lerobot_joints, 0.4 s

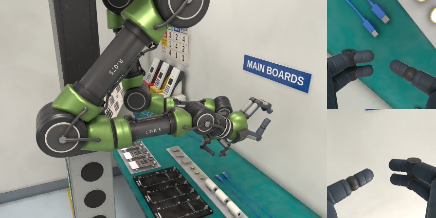R joints 1 -51 142 -2 -30 2, 388 -231 1218, 98 -4 20, -20 1 98, 21, tips 0 -20 129, 12 18 131, -12 19 131. L joints -22 1 87 -16 -108 -29, 448 99 883, 24 -15 -96, -61 74 -26, 21, tips 0 20 130, 12 -18 131, -12 -18 131. Torso joints 797. Base. Camera -207 -840 1557, 36 85 -38, 92 -39 0
{"right_j1.pos": 1.0, "right_j2.pos": -51.1, "right_j3.pos": 142.2, "right_j4.pos": -2.1, "right_j5.pos": -29.9, "right_j6.pos": 2.4, "right_grip.pos": 17, "right_thumb_x.pos": 0.0, "right_thumb_y.pos": -19.5, "right_thumb_z.pos": 129.2, "right_index_x.pos": 11.5, "right_index_y.pos": 18.1, "right_index_z.pos": 131.0, "right_middle_x.pos": -11.5, "right_middle_y.pos": 18.7, "right_middle_z.pos": 130.9, "left_j1.pos": -21.6, "left_j2.pos": 1.1, "left_j3.pos": 87.0, "left_j4.pos": -15.9, "left_j5.pos": -107.6, "left_j6.pos": -28.7, "left_grip.pos": 16, "left_thumb_x.pos": 0.0, "left_thumb_y.pos": 19.5, "left_thumb_z.pos": 129.5, "left_index_x.pos": 11.5, "left_index_y.pos": -18.1, "left_index_z.pos": 130.6, "left_middle_x.pos": -11.5, "left_middle_y.pos": -18.1, "left_middle_z.pos": 130.6, "t1.pos": 797.3, "forward.pos": 0.0, "left.pos": 0.0, "turn_left.pos": 0.0}

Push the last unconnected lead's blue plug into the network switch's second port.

{"right_j1.pos": 1.0, "right_j2.pos": -51.1, "right_j3.pos": 142.2, "right_j4.pos": -2.0, "right_j5.pos": -29.8, "right_j6.pos": 2.3, "right_grip.pos": 17, "right_thumb_x.pos": 0.0, "right_thumb_y.pos": -20.2, "right_thumb_z.pos": 129.0, "right_index_x.pos": 11.5, "right_index_y.pos": 18.1, "right_index_z.pos": 131.0, "right_middle_x.pos": -11.5, "right_middle_y.pos": 19.0, "right_middle_z.pos": 130.9, "left_j1.pos": -24.0, "left_j2.pos": 5.2, "left_j3.pos": 81.6, "left_j4.pos": 4.5, "left_j5.pos": -108.5, "left_j6.pos": 11.5, "left_grip.pos": 16, "left_thumb_x.pos": 0.0, "left_thumb_y.pos": 19.5, "left_thumb_z.pos": 129.6, "left_index_x.pos": 11.5, "left_index_y.pos": -17.8, "left_index_z.pos": 130.9, "left_middle_x.pos": -11.5, "left_middle_y.pos": -18.2, "left_middle_z.pos": 130.5, "t1.pos": 797.3, "forward.pos": 0.0, "left.pos": 0.1, "turn_left.pos": 0.0}
